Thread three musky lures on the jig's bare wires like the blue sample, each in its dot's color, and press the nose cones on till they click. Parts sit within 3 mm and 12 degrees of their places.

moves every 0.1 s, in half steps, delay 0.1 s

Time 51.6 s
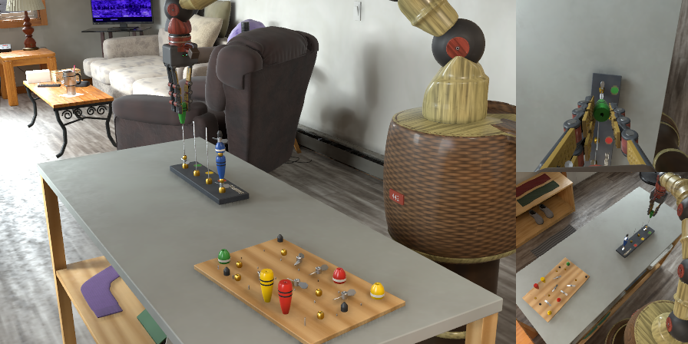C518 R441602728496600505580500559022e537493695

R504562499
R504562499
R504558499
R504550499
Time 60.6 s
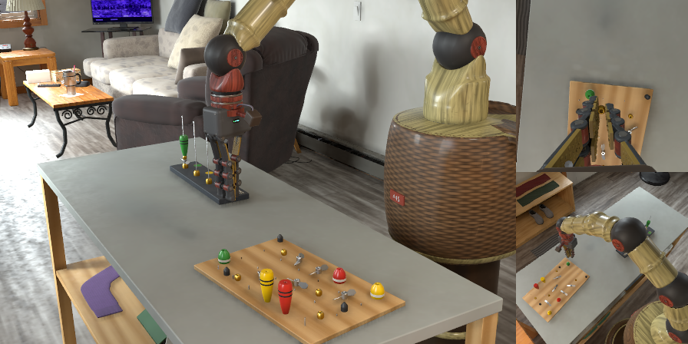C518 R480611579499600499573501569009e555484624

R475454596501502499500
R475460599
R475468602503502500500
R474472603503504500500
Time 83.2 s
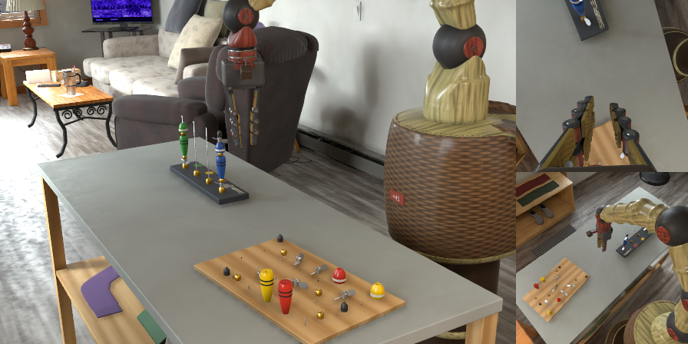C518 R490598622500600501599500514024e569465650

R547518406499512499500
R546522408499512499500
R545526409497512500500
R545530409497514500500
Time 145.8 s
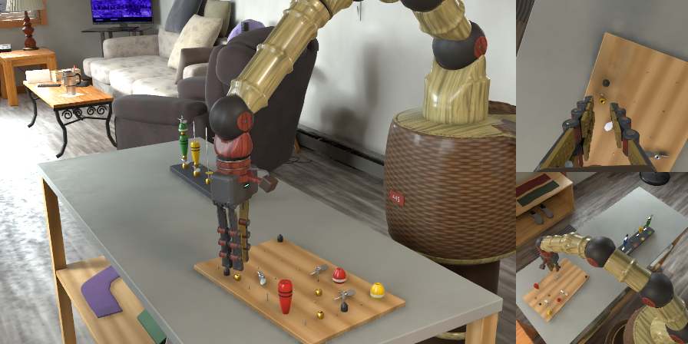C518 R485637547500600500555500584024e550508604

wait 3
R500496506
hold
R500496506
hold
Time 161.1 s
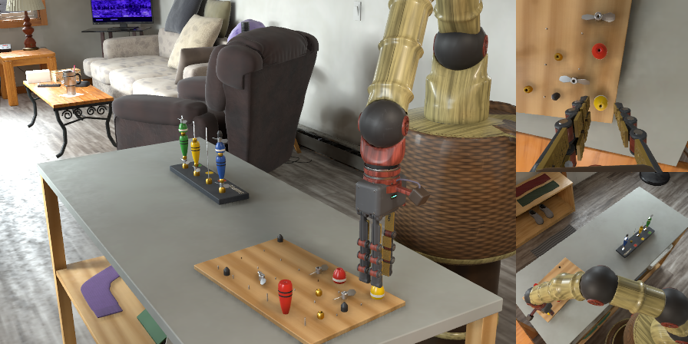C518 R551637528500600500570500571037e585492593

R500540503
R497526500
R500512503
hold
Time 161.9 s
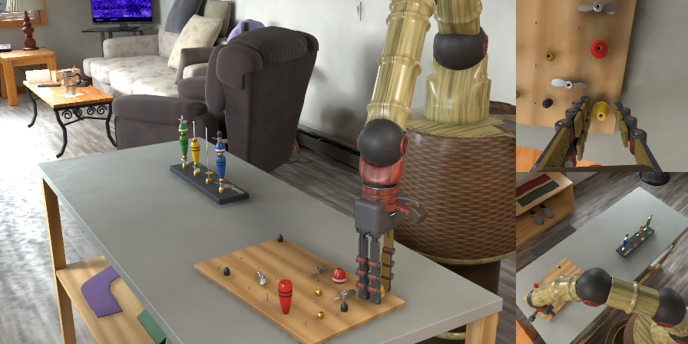C518 R550645528500600500570500571037e583498590

hold
hold
R500494503
hold
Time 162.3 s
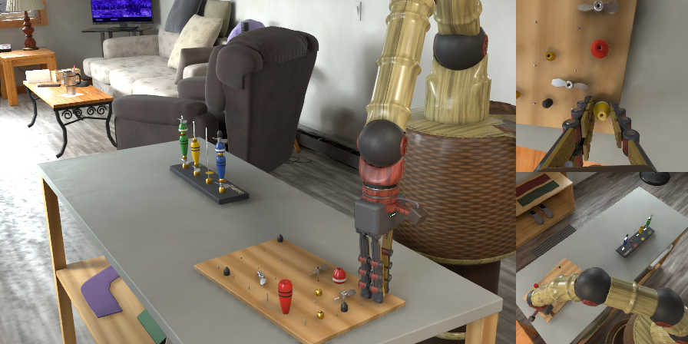C518 R550646528500600500570500571024e583498589

hold
hold
hold
R500472503
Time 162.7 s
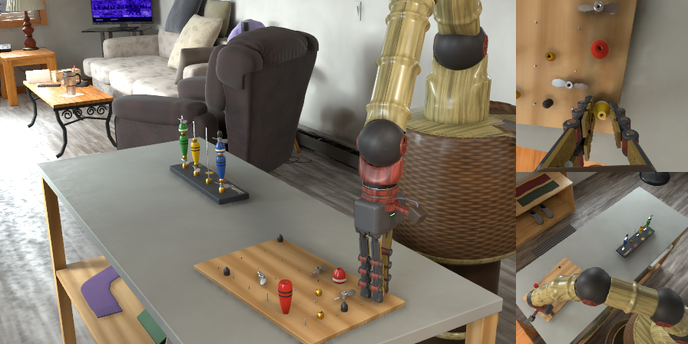C518 R550645528500600500570500571023e583498589

R500446506
R494422517
R486412534500502500500
R472410551
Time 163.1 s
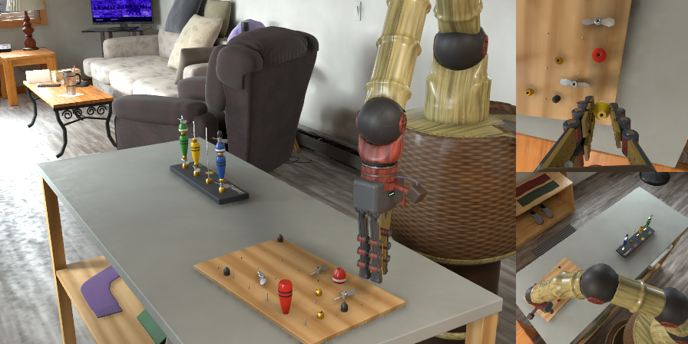C518 R549634530500600500570500571023e584491594

R462420567501504499500
R458434577
R455444585
R454452589501502501500
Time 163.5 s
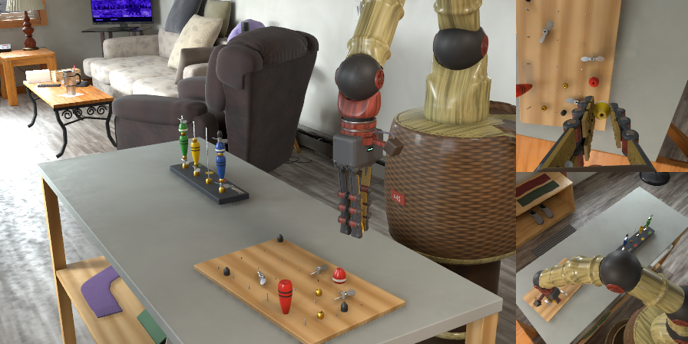C518 R541618544500600499572500569023e584478607

R453458591
R451462592503502500500
R448468595503502500500
R450472597
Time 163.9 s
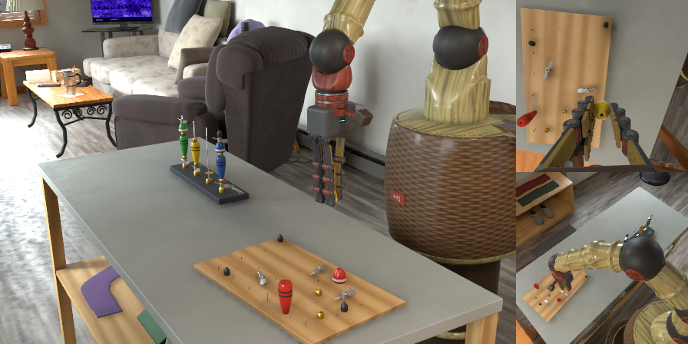C518 R531610564500600499573501568023e583470620

R451474598501502501500
R448476598501504501500
R448478598
R448482598503502500500
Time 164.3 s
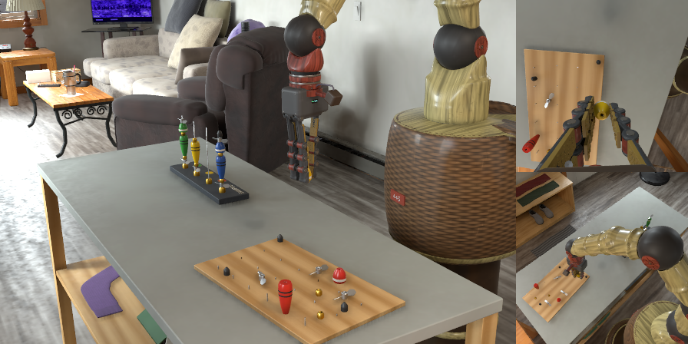C518 R520605584500600499574501567023e581466632

R448482598503502500500
R448484598
R447486599501502501500
R447488599
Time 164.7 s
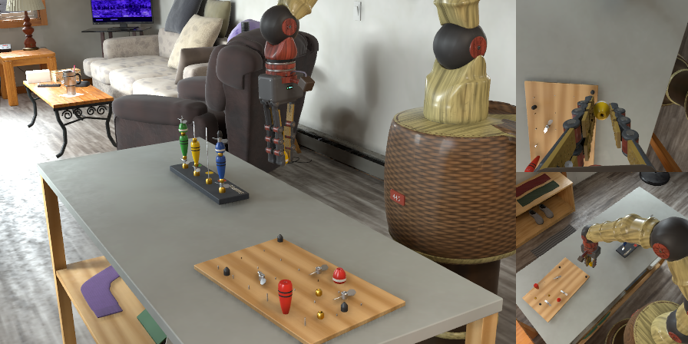C518 R508602605500600499575500566023e578464641

R447488599501502501500
R448488598503502500500
R447488599503502500500
R447490599501502501500
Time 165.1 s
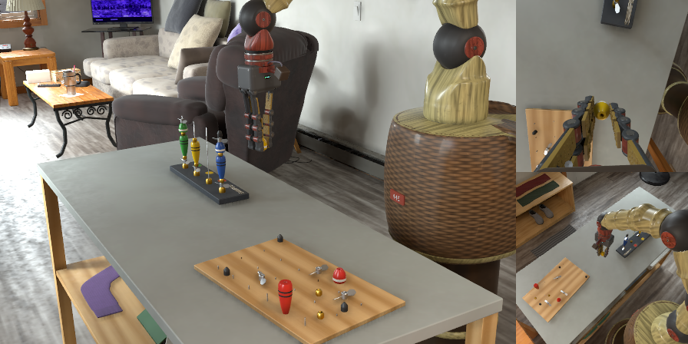C518 R497600625500600499576500565023e574463650

R448492601501502501500
R447490599501502501500
R448490598501504501500
R448492598
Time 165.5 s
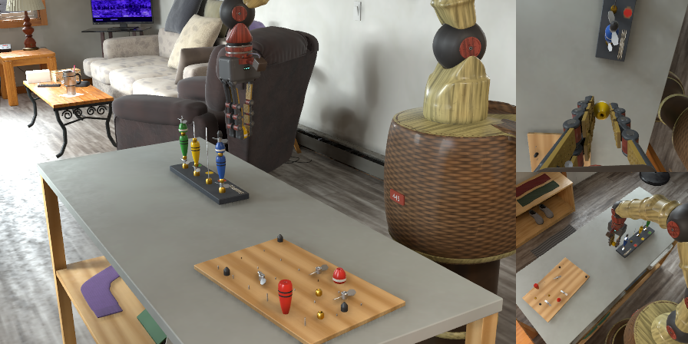C518 R485598646500600499577501564023e568465658

R448492598
R450492597503502500500
R450492597
R450494597501502501500
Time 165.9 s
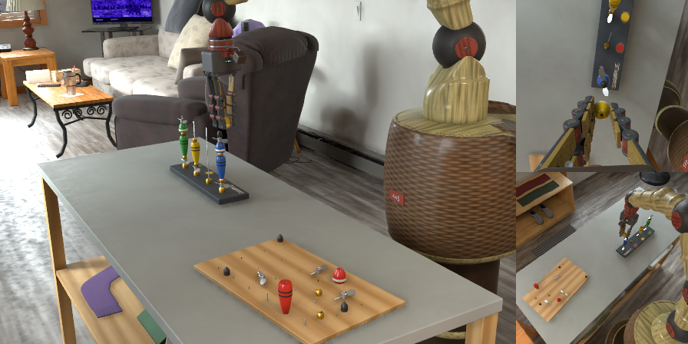C518 R474597667501600499578500562023e561468667

R450494597
R451496595501502501500
R450496594503504503500
R453498591
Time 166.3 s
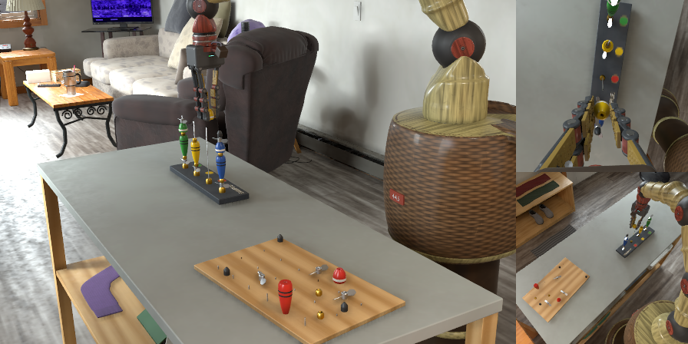C518 R462596688501600499579500561023e554474676

R455500585501502501500
R462504572
R472508557
R482510535
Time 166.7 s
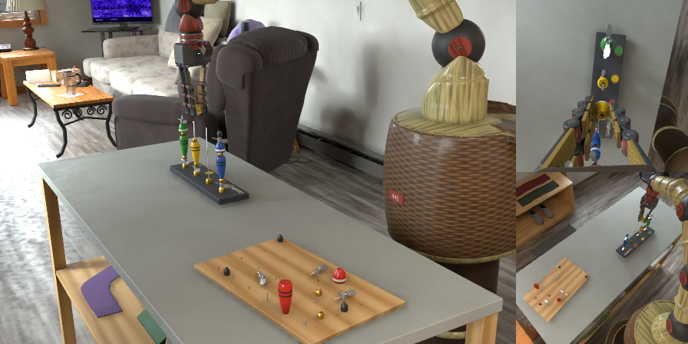C518 R453597706501600499580500560023e546482685

R493510518
R500506506
hold
hold
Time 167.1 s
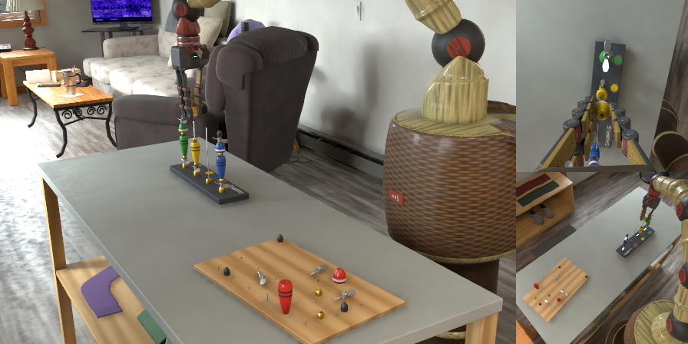C518 R451600710500600500580500560023e543485688

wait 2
R503496497
hold
R504496496
hold
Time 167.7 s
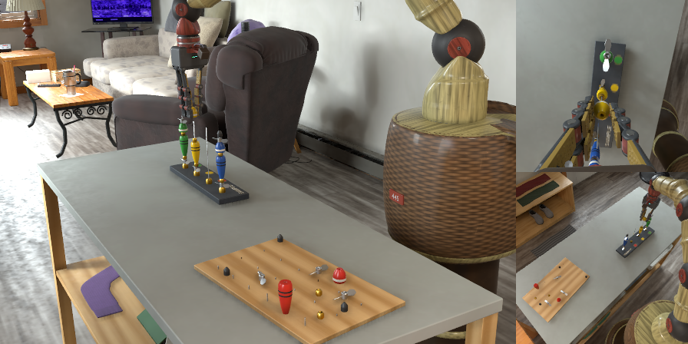C518 R451600710500600500580500560023e543485687

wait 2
R503498500
R503502500
R503506497
R503508497
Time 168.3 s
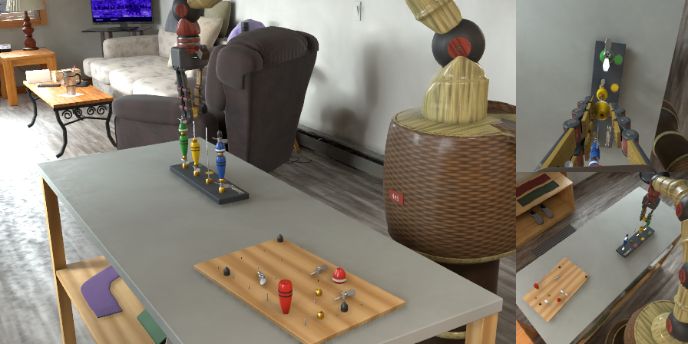C518 R451600710500600500580500560023e543485687

R504508499
R504508499
R504508499
R503508500
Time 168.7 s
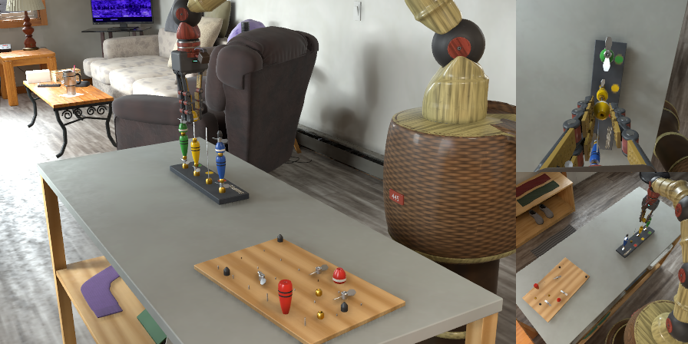C518 R451603709500600500580500560023e542486687

R503504500
hold
hold
hold
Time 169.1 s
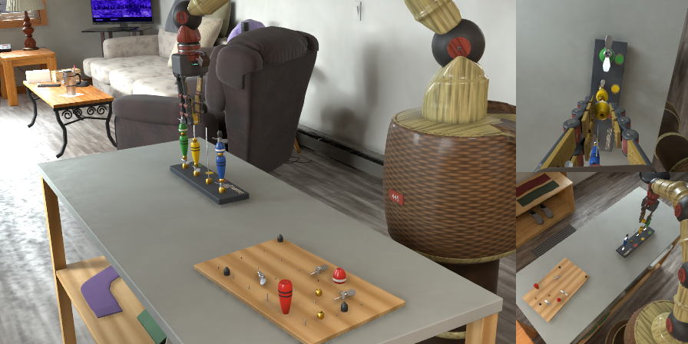C518 R451605709500600500580500560023e542487688

hold
R501510499
R501526499
R501536499
R501534499
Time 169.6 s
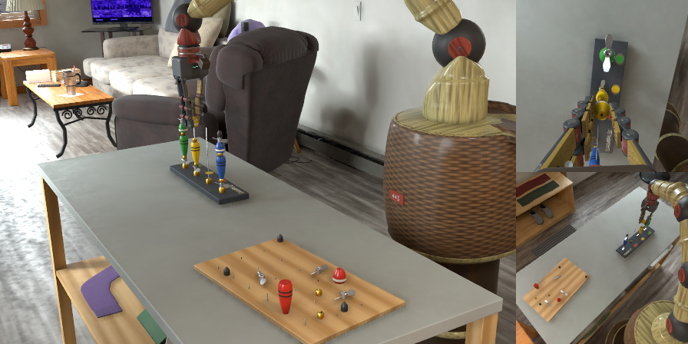C518 R451608709500600500580500560023e541489688

R503528500
R503518500501500501512
R503506500
hold
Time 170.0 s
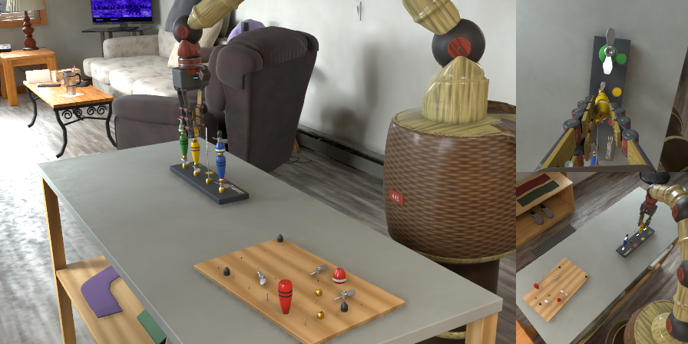C518 R451614709500600500580500560023e539492688

hold
hold
hold
hold
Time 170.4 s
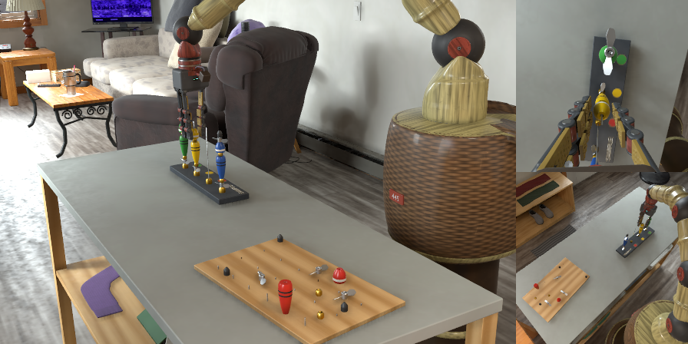C518 R451615710500600500580500560035e539492688

hold
R503496497
hold
R503496497
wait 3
R504472499
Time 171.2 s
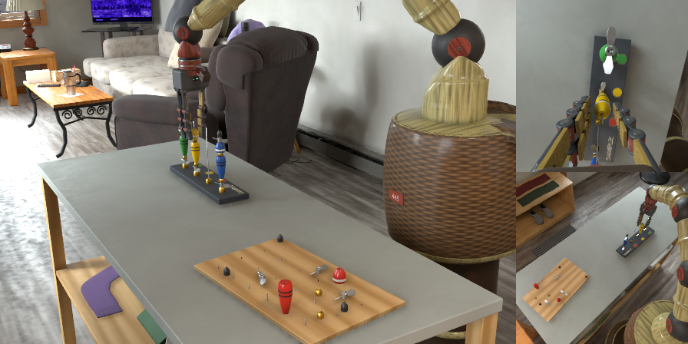C518 R451615709500600500580500560035e539492688

R504448499500500500489
R503426497
R506424489500502500500
R512430462500504500500
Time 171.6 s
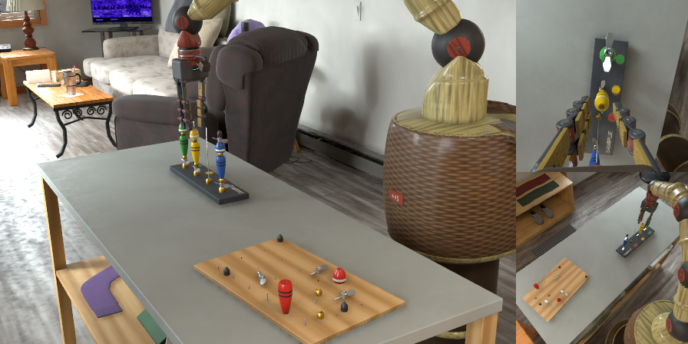C518 R451606709500600500580500560035e542487687

R521448433500506500500
R526466411500506500500
R529480399499506499500
R532490397499506499500
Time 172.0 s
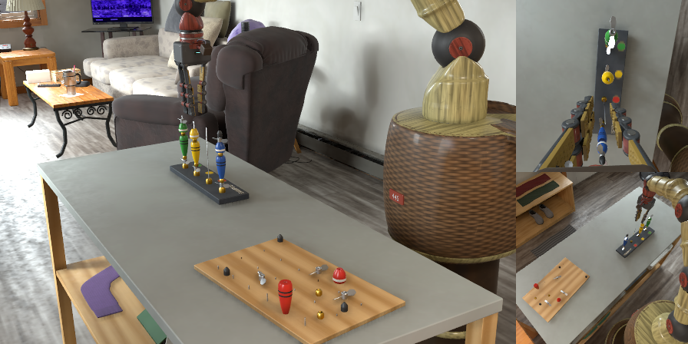C518 R454595696499600500582500557024e548479680

R532496397499506499500
R532498397499506499500
R532500397500506500500
R533504395500506500500
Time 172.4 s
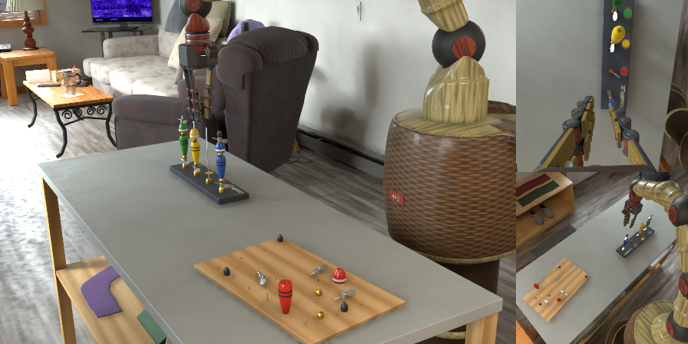C518 R461594674500600500585500553024e553474670

R533506395499506499500
R532506397497506500500
R532508397497506500500
R532508397499508501500
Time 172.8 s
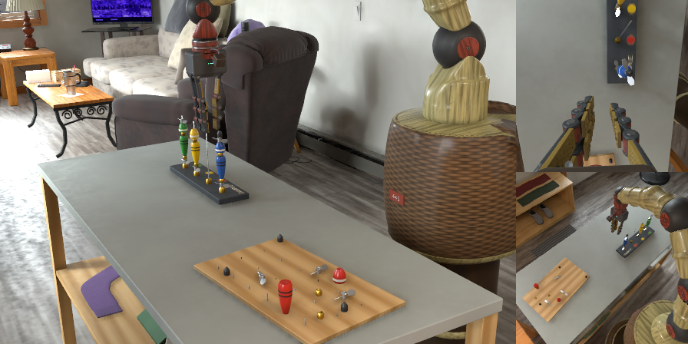C518 R467596651500600501587500549024e556472660

R532510397500508500500
R530512398499506499500
R530512398497506500500
R532514399497506500500
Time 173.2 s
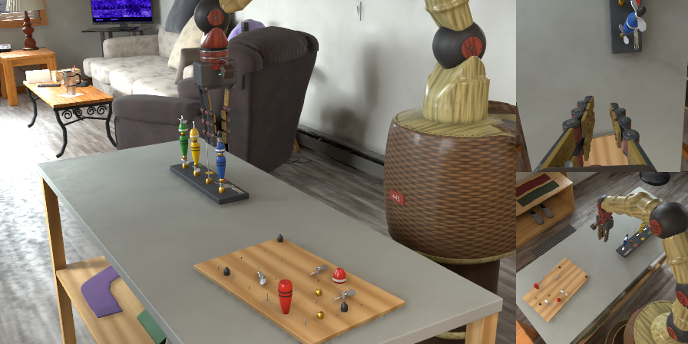C518 R473599629500600501590500544024e558472650

R532514399499506499500
R530516401499506499500
R529516399499506501500
R530520401499506501500
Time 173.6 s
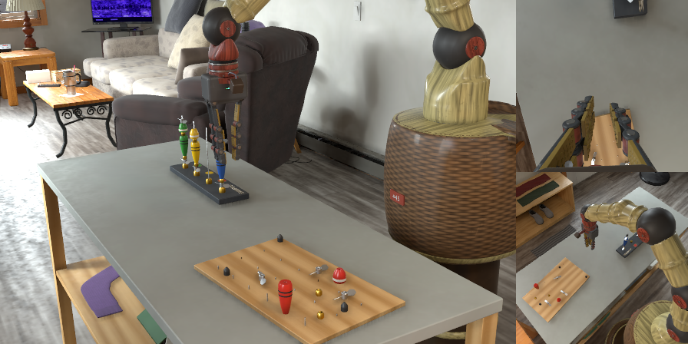C518 R480603606500600501592499540024e559474640

R529522402497506500500
R528524404497506500500
R529528405497506500500
R529530405497506500500
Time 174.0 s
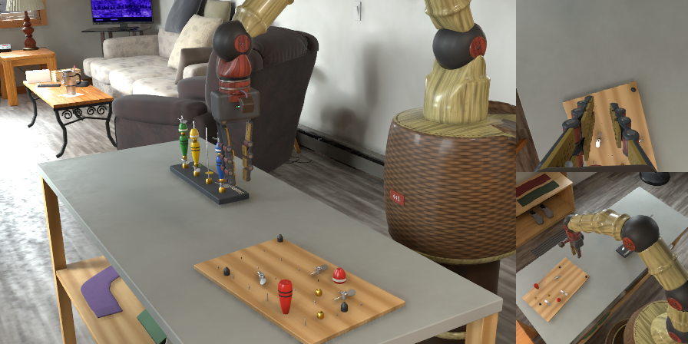C518 R486608584500600501593500536024e560479628

R529534408497506500500
R528542409499506501500
R526548414499506501500
R524556422497506500500
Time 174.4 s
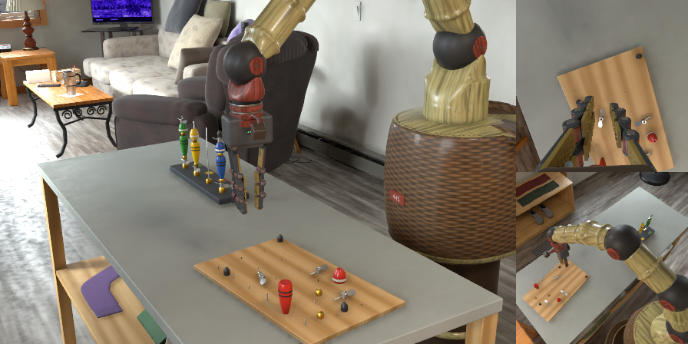C518 R492617563500600501595500531024e559487616

R521562436497506500500
R514562457497506500500
R508554477
R506540491499502501500
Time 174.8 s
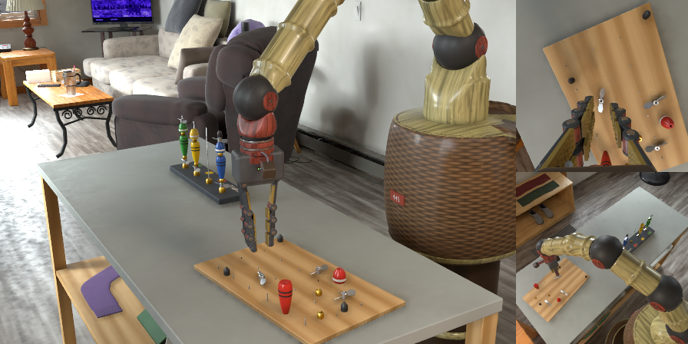C518 R496630548500600501596500527024e558498606

R503526500
R500510503
R500500503
hold
